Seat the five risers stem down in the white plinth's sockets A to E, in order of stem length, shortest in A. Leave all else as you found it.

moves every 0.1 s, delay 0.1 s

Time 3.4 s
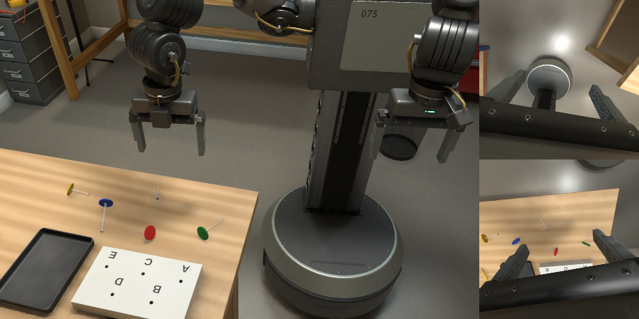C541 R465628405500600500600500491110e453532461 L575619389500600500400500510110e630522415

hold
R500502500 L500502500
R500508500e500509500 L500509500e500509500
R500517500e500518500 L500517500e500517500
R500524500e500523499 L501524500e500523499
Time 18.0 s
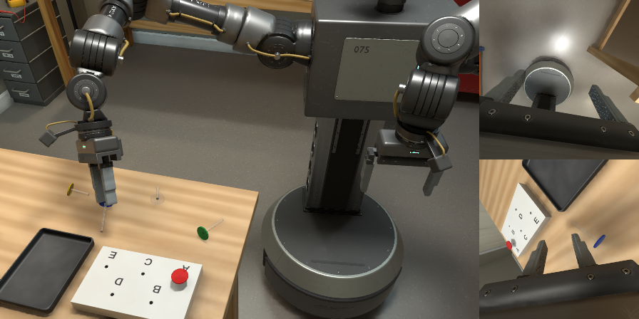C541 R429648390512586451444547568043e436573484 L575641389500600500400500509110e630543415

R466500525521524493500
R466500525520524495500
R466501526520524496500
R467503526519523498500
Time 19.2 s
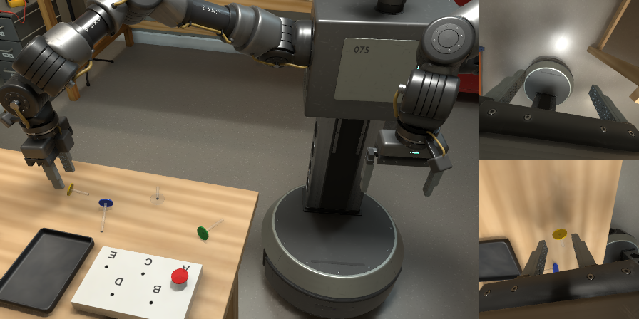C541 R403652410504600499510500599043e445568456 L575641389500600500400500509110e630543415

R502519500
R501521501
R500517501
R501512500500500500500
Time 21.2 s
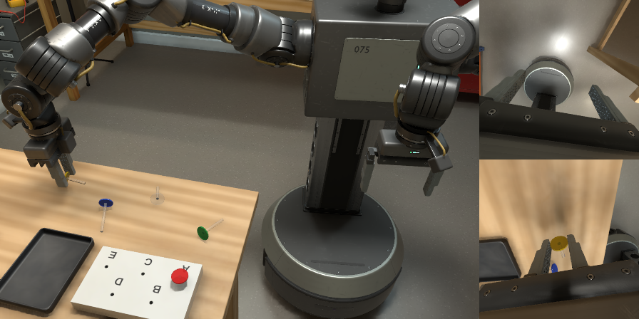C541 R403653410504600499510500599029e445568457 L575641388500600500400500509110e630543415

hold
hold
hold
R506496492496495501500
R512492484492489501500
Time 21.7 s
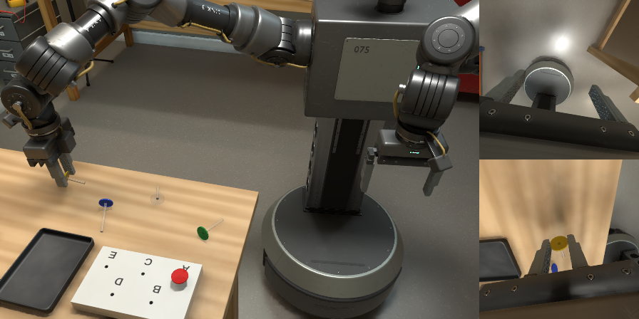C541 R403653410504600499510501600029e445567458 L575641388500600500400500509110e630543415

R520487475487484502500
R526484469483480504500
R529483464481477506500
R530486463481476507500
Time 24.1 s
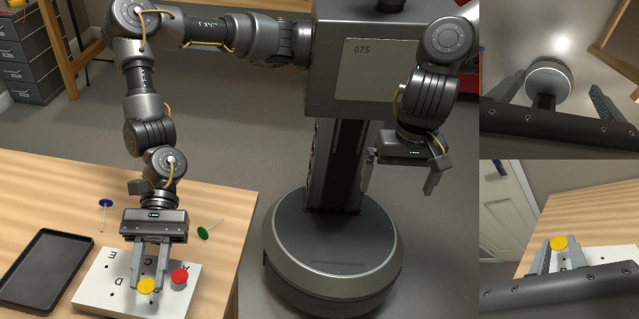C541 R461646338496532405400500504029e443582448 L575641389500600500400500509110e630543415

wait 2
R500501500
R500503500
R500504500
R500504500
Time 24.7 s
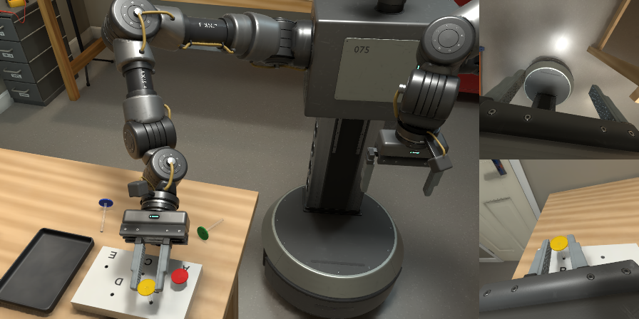C541 R461647338496532405400500504029e443582448 L575641388500600500400500509110e630543415

R501504500
R501503500
R500503500
R500504501
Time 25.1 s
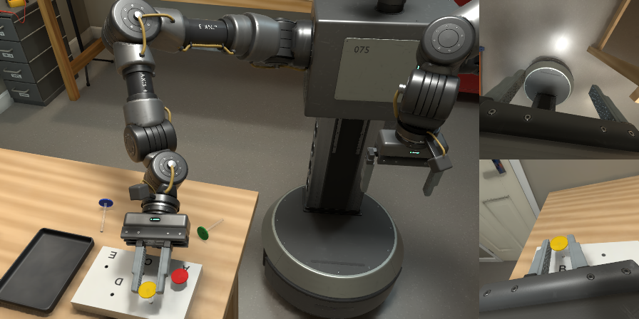C541 R461649338496532405400500504029e443583447 L575641388500600500400500509110e630543415

R500505501
R500506500
R500506500
R500506500
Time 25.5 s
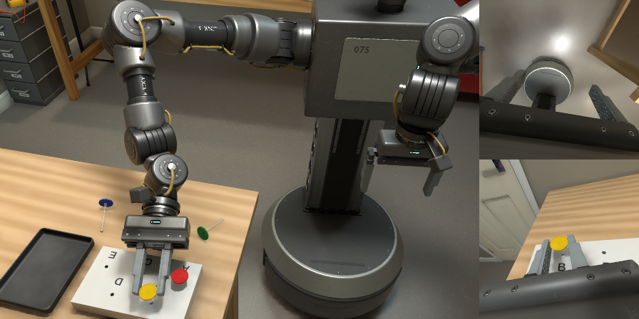C541 R461651338496532406400500504029e443585446 L575641388500600500400500509110e630543415

R500504500
hold
R500502501500500500500
hold
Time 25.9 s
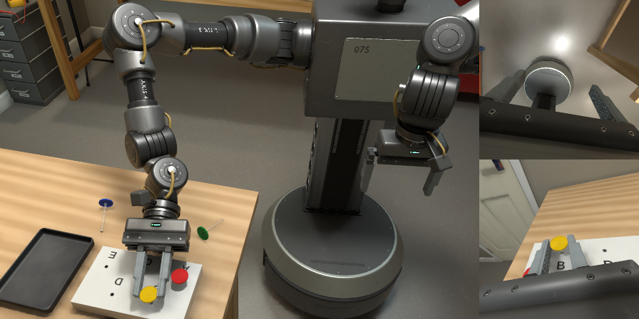C541 R461652338496532405400500504029e443585446 L575641389500600500400500509110e630543415

hold
R500500500
hold
R500500500500500500500
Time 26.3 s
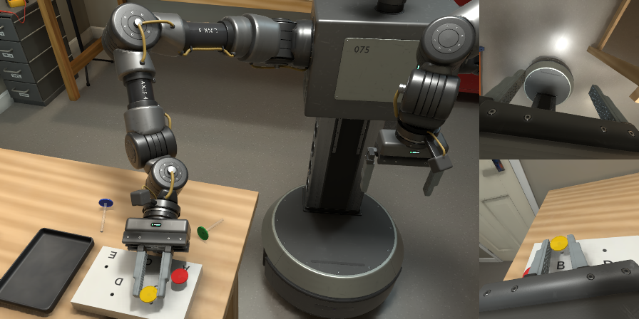C541 R461652338496532405400500504029e443585446 L575641389500600500400500509110e630543415

hold
R500500500500500500514
hold
hold
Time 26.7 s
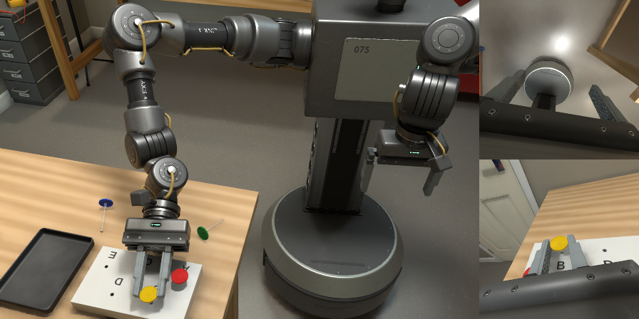C541 R461652338496532405400500504038e443585446 L575641388500600500400500509110e630543415

hold
hold
hold
R501499505
R501498510
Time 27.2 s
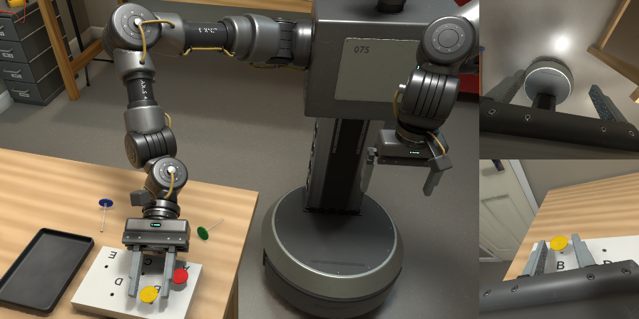C541 R461652339496532405400500504043e443585446 L575641388500600500400500509110e630543415

R501496514
R501494518501500500479
R499493524505500501500
R498491530511499501500
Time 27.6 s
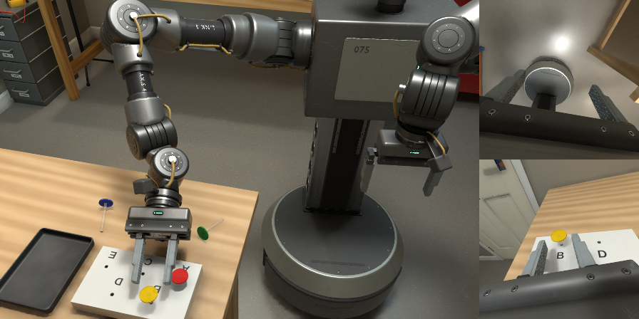C541 R461650346496535406400500504029e440583454 L575641388500600500400500509110e630543415

R497491536517498502500
R496492540521498502500
R495495542524498502500
R494498543526498502500
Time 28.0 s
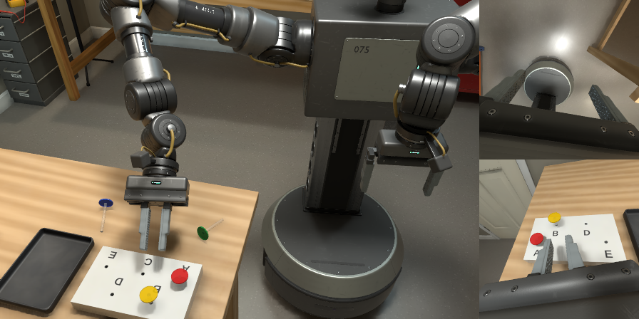C541 R460647362498558419400496500022e441569466 L575641389500600500400500509110e630543415

R493499544527498503500
R493500544527498503500
R493501544527497502500e525465500
R493501544527497501500e524470497
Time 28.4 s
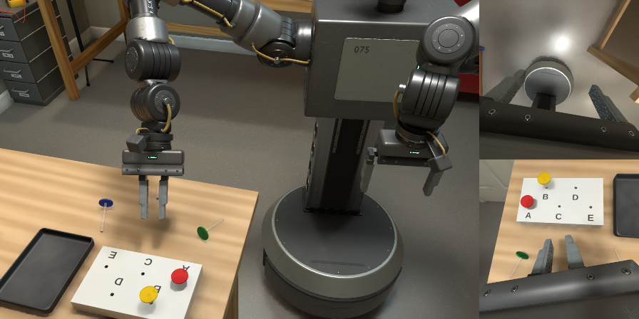C541 R457647381498584446400493494022e449554470 L575641389500600500400500509110e630543415

R493502544527497501500e516482496
R493503544527496501500e507493494
R494505544526496500500e504497492
R494508541524497499500e504500487
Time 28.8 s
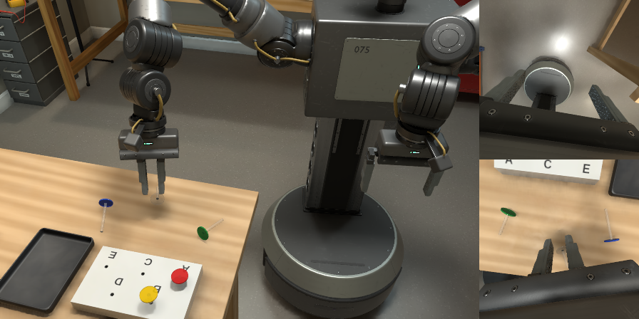C541 R454648399499598480401496487022e453549469 L575641389500600500400500509110e630543415

R496512528520497500500e503505480
R498514515516497500500
R500510506510499500500
hold
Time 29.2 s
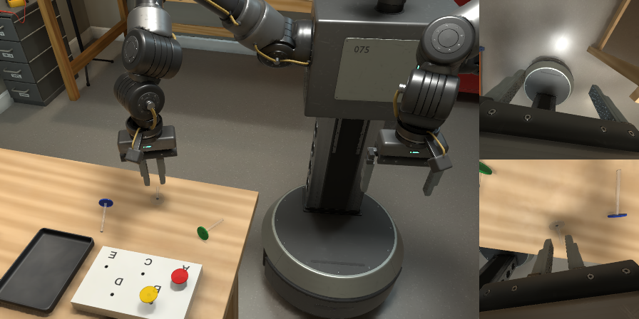C541 R453653407500600502401500483022e455551461 L575641388500600500400500509110e630543415

R500500501500500500500
hold
R500500500
hold
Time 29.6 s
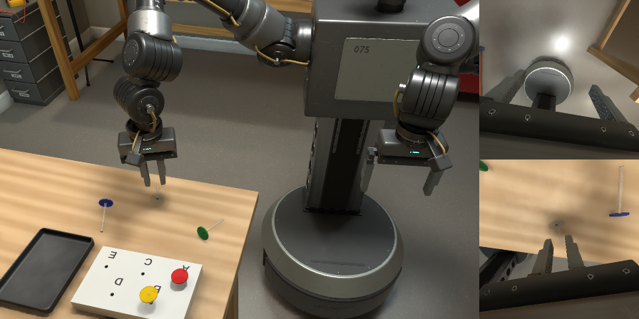C541 R453653407500600502401500483022e455551461 L575641389500600500400500509110e630543415

hold
hold
R500499500
hold
hold
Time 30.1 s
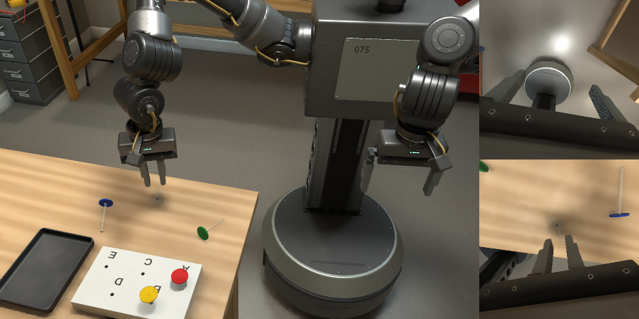C541 R453653407500600502401500483022e455551461 L575641388500600500400500509110e630543415

hold
R500510501
R500519501
R500522501
R500518500
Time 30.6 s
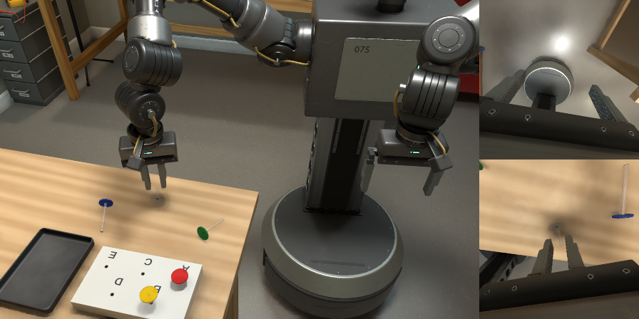C541 R453658407500600502401500483022e453554459 L575641389500600500400500509110e630543415

R501512501
R501507501
hold
hold
